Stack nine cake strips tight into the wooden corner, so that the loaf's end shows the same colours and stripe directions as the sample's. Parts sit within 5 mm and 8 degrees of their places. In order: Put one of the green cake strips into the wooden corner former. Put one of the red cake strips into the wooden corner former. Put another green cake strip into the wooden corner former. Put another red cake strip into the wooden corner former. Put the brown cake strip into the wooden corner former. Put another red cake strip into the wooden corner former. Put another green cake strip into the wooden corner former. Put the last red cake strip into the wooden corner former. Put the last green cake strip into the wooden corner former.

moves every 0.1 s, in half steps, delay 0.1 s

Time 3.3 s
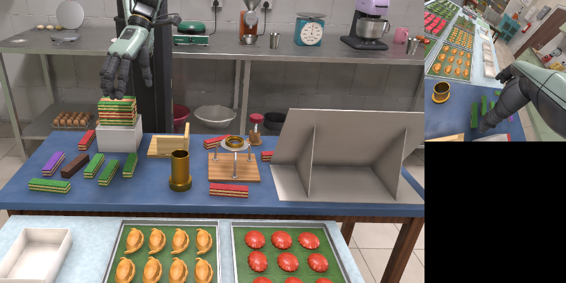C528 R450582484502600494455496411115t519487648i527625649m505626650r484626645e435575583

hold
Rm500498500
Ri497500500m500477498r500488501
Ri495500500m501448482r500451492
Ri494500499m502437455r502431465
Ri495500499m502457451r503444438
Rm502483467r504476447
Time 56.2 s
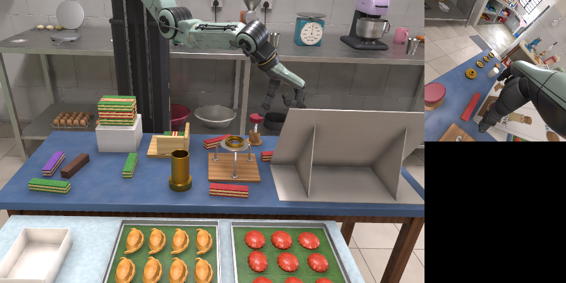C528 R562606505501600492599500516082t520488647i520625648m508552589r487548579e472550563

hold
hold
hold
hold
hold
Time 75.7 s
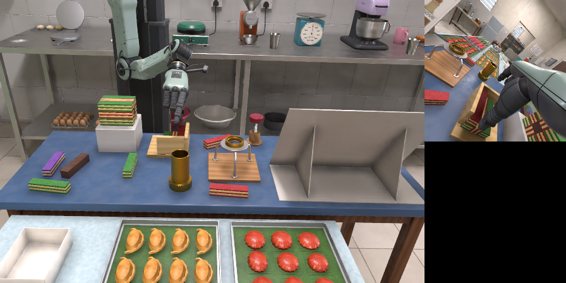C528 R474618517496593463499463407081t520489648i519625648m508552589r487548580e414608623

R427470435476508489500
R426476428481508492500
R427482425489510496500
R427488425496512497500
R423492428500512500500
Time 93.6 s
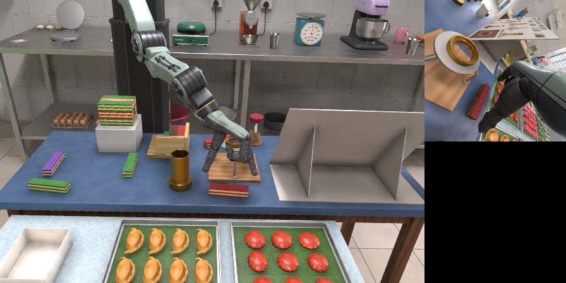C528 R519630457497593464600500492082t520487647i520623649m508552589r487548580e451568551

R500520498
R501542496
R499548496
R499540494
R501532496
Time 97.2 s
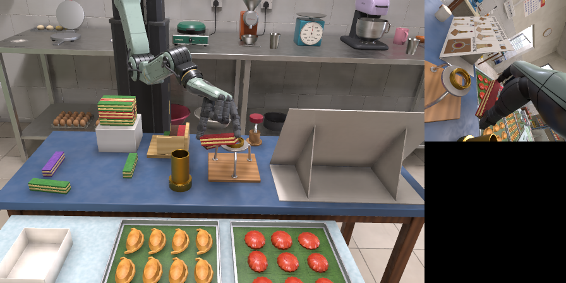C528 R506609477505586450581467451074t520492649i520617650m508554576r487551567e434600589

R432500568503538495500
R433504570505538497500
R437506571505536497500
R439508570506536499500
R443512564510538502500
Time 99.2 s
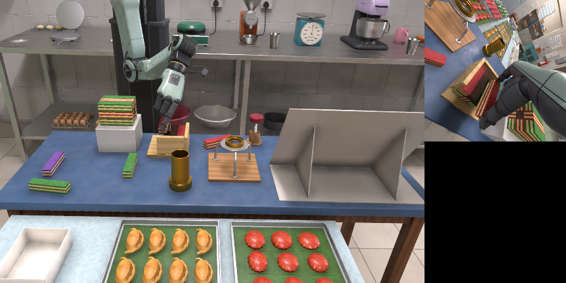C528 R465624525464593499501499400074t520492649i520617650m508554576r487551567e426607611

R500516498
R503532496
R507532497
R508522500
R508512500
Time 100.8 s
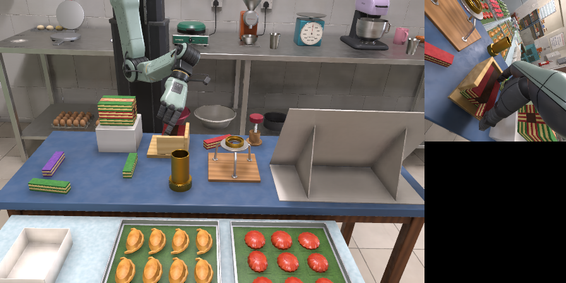C528 R467632525464593499502499400077t520490648i520619650m508554576r487551567e426607612

Ri500503499
Rt500499500i500504499m500499505r500499504
hold
Rt500499500i500504499m500499505r500499505
Rt500499500m500499506r500499506
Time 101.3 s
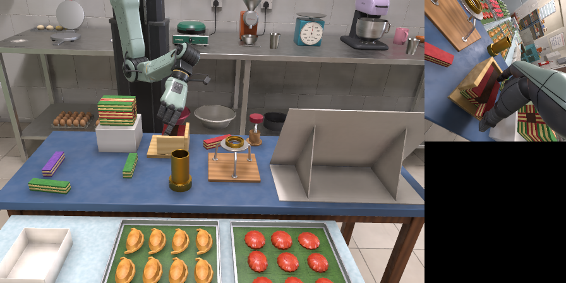C528 R467631525464593499502499400081t520488648i520624649m508553580r487550571e426607612

Rm500500507r500499506
R500500500498500500500m500500506r500500505
R497496504485500501500r500500503
R496490507471500500500m500500502r500500502
R495490503464500499500i500502499
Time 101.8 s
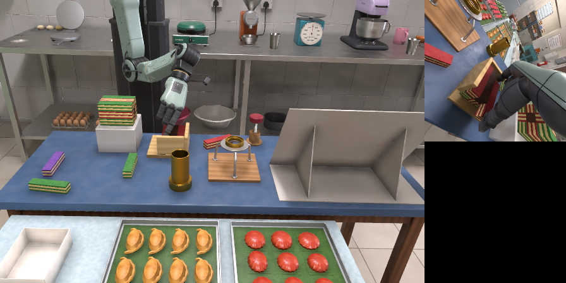C528 R467631525464593492501492400081t520488648i520623649m508552589r487549579e422608616

R495492495465500499500
R499494484478500500500
R501498474490500500500
R501500472
R501500476
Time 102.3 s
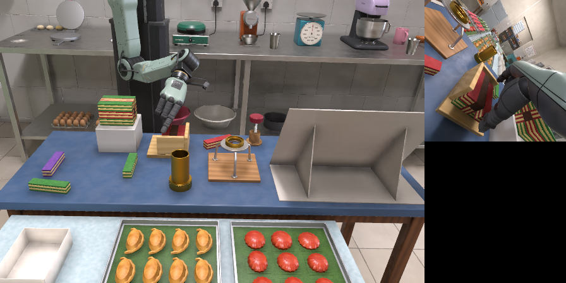C528 R467629520465589472501471404080t520487647i520620650m508552589r487549579e419608618

R501498484
R502498492
R501500496
hold
hold
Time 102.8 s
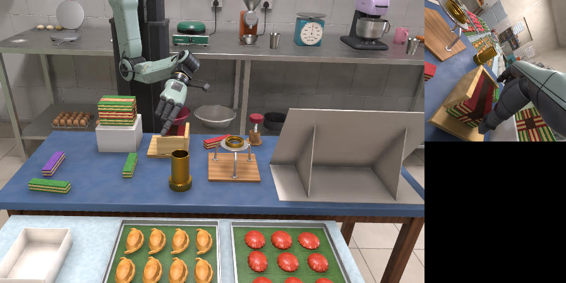C528 R467629517465589472501471404083t519485647i520620650m508552589r487549579e421608617

Rt501503501
Rt501504501
hold
Rt501505502
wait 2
Rt501506502
hold
R500500500
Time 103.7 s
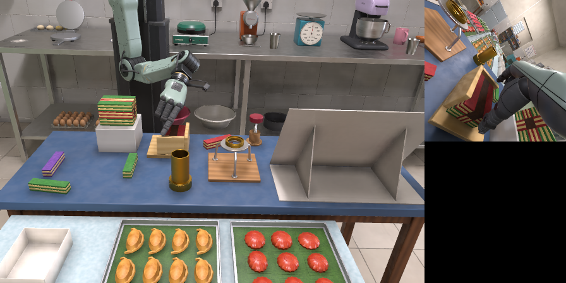C528 R467629517465589473501471404082t519485647i520620650m508552589r487549579e420608617

R500498508t501506502
R498494518t501506502
R498484522
R497470516500498500500t500499500
R495462495500492500500t499496499
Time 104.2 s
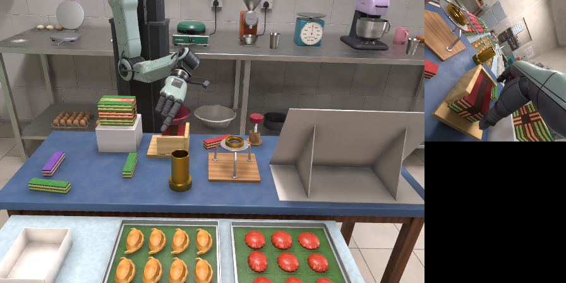C528 R467625521465589472502471404076t520491649i520620650m508552589r487549579e419608619

R493458472498484500500
R490462449496474499500
R483466433494468499500
R474468428492466498500
R468472426492468500500
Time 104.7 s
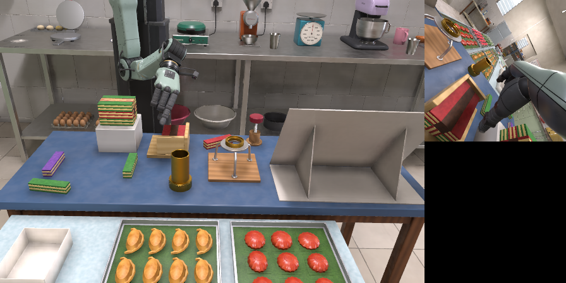C528 R463615506474588461525468409080t519487648i520620650m508552589r487549580e418608617

R463478430493470503500
R460482435495472503500
R456484442495474505500
R453488448497474505500
R452494452501476506500
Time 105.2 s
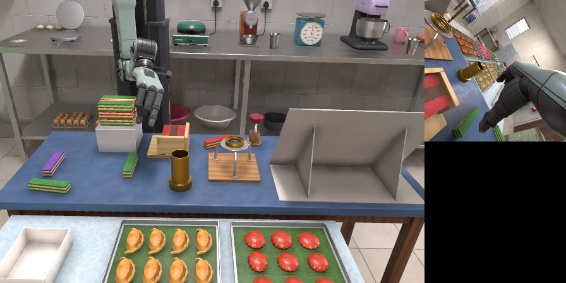C528 R452610489482586452550466420080t519487648i520620650m508552589r487549580e418608611

R450496453500476508500
R447496457500474508500
R443500460500474508500
R438502463500474508500
R434504464500472508500
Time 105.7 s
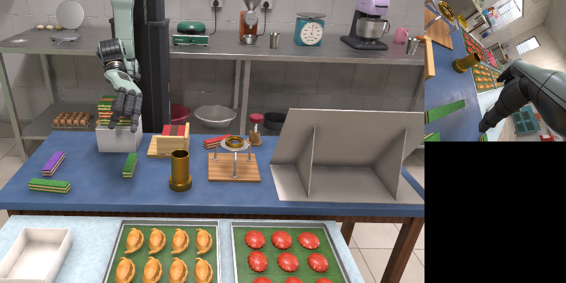C528 R438610477487585449570472435080t519487648i520620650m508552589r487549580e415606600

R427510465502472511500
R423516466504470513500
R417522465504468513500
R413526465506470513500
R414530463507470514500
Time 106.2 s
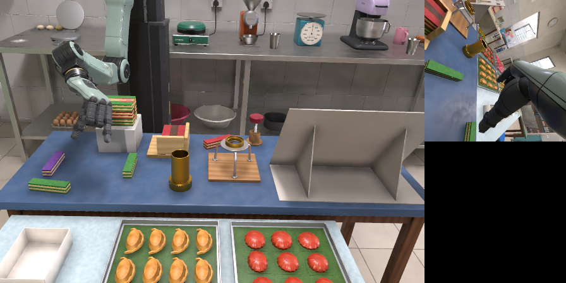C528 R416615467492585448589482458080t519487648i520620650m508552589r487549580e406600584

R418534461509470514500
R424534463511470514500
R429534466513472515500
R442532474512478513500
R459530482509484508500
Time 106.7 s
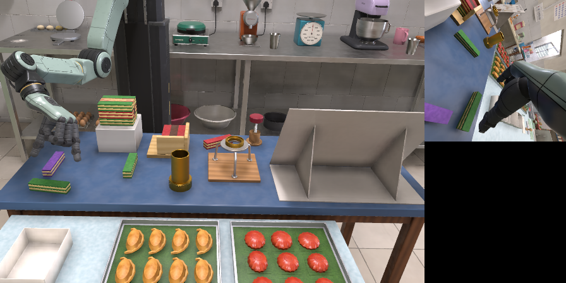C528 R396625458495589455598497483080t519487648i520620650m508552589r487549580e394587564

R474528489507490505500
R487526495504494503500
R496516499502498502500
hold
R500498500
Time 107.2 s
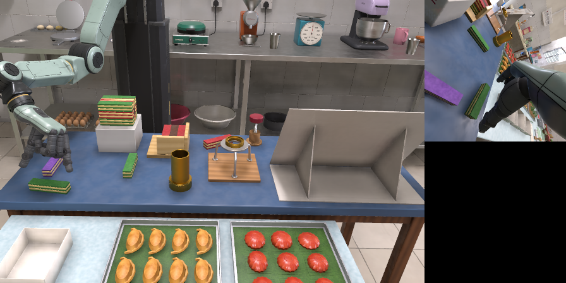C528 R392630456495591458599500488080t519487648i520620650m508552589r487549580e392583560

hold
R500500500
hold
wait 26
R500522498
R501542494
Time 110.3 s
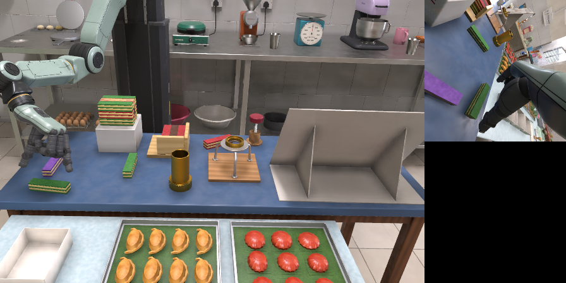C528 R392632456495591458599500488080t519487648i520620650m508552589r487549580e392583560

R501548494
R501540494
R501532496
R500520498
R500510500
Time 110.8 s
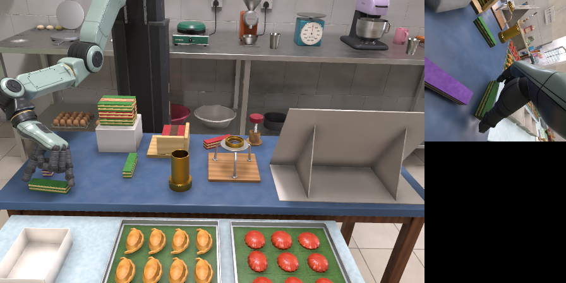C528 R392642454495591458599500488080t519487648i520620650m508552589r487549580e392582558

hold
hold
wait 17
Rt500505501i500498500
Rt500508501i500494500
Rt500507501i500501499
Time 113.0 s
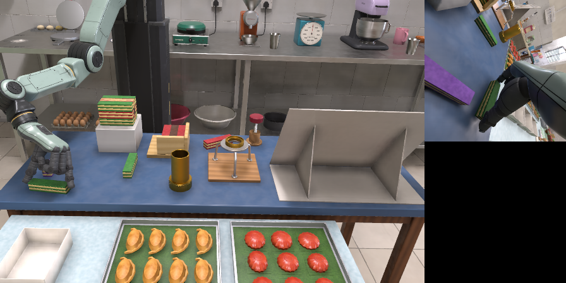C528 R392642454495591458599500488077t519489647i520618651m508552589r487549580e392582559

Rt500506502i500498500m500500499r500500499
Rt501511504i500491503m500500496r500500496
Rt501513504i500483504
Rm500500496r500500496
R500500500m500500496r500500497
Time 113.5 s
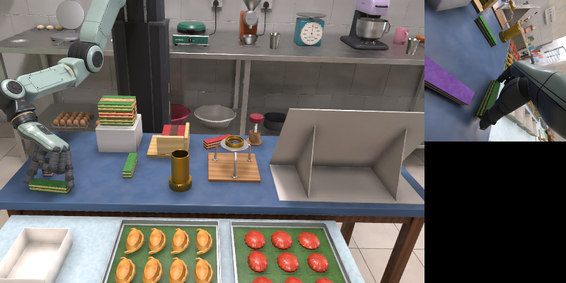C528 R393642455495591458599500488075t520490648i519616651m508552585r487549575e392582559

R498496500t500516503i501488502m500500496r500500497
R498490500m500500496r500501497
R502480500i501490502m500500496r500501497
R506468501498502500500
R513458507496506497500m500501497r500501497
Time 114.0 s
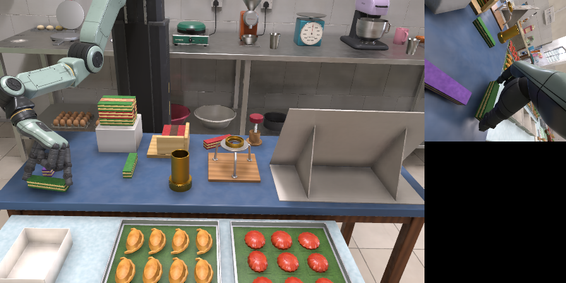C528 R393638454495590458599500488076t520489648i520614651m508552579r487550570e392583559

R524454515495510495500
R536452523493514495500
R547454532493518493500m500501499r500501499
R556454537494520491500
R563452543492522488500
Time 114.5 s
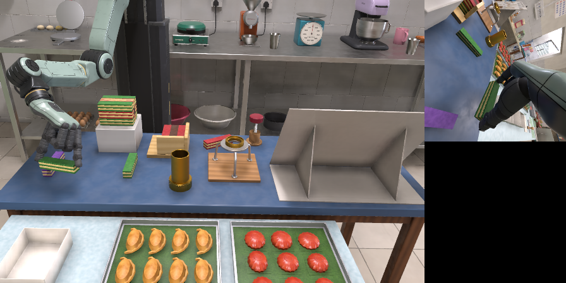C528 R403625462494588453596493474076t520489648i520615651m508554576r487551568e399594572

R571452545492526488500
R579454544492528488500
R584458541492528488500
R588466538496530489500
R587474533498530489500
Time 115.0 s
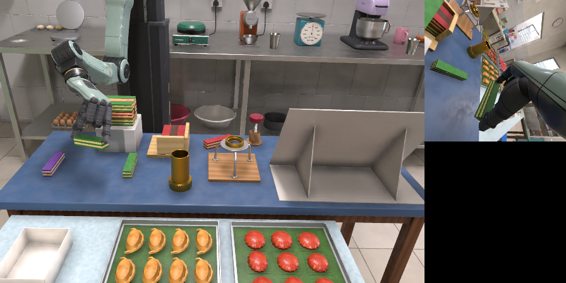C528 R425613473490586450584481449076t520489648i520615651m508554576r487551568e411603591

R583484533498530491500
R577492535500528492500
R574496539501528494500
R570498540501528494500
R567500542501526494500
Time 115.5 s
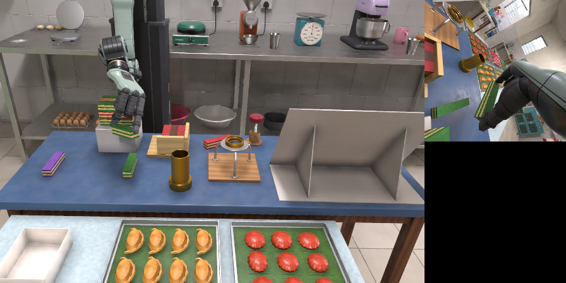C528 R446610484482587455565476428076t520489648i520615651m508554576r487551568e418606603

R564502545501524496500
R564504549502526498500
R561506553504528499500
R558508556510530500500
R554510559514532503500
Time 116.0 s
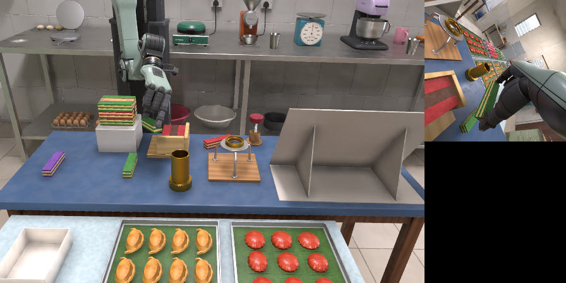C528 R462612499473589464543478412076t520489648i520615651m508554576r487551568e423607609

R548510558516532503500
R543510559516532503500
R539510563517532505500
R535510562517532505500
R530510555517528505500
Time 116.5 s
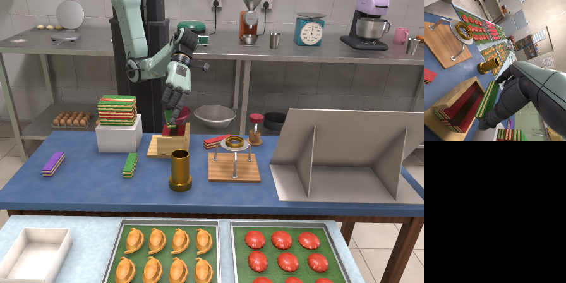C528 R473615517462591486515491401076t520489648i520615651m508554576r487551568e432605606

R526510546515522505500
R520516532511514504500
R515518519507508504500
R507510507t500518504i499491502
R502502502502502500500
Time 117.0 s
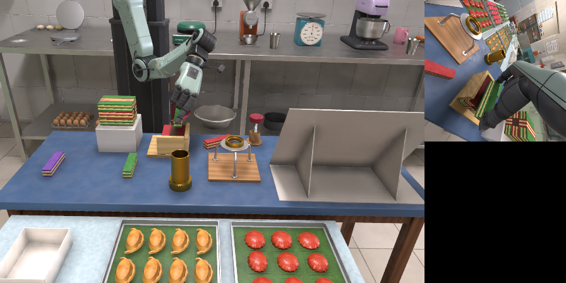C528 R478618525457590498502499400076t520490648i520615651m508554576r487551568e438604604

hold
Rt500515503i500487502
R500504498
R505520497
R507532497
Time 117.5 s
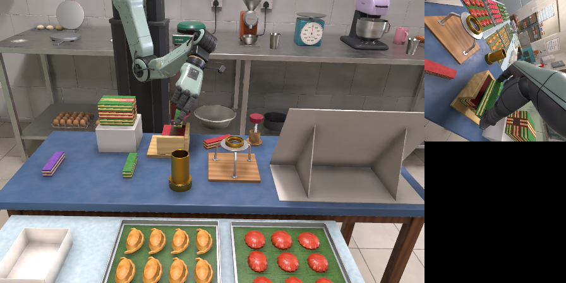C528 R478620525458591499501500400075t520492649i519618650m508554576r487551568e438604604

R509530498
R510520500
R510512500
R508506500
hold
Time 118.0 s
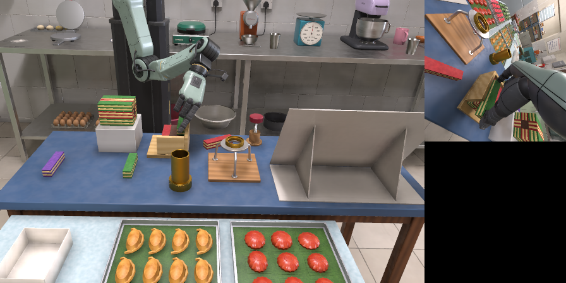C528 R481625525457590499502500400075t519492649i519618650m508554576r487551568e438604605

hold
Rt500512503i501487503
Rt500505501i501494501
Rt500501500i500499500
Rt501501501i500501500
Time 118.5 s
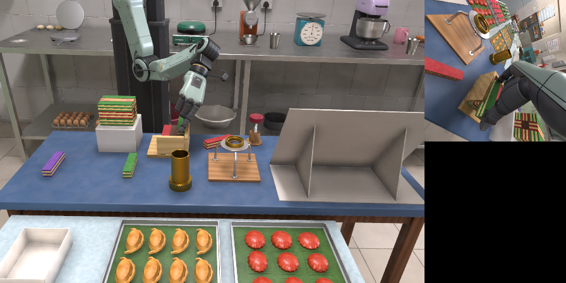C528 R481625525458591499502500400077t519490648i519617651m508554576r487551568e438604604

Rt501501501i500502500
Rt500501500i500502499
Rt500499500i500502499
Ri500504499
hold
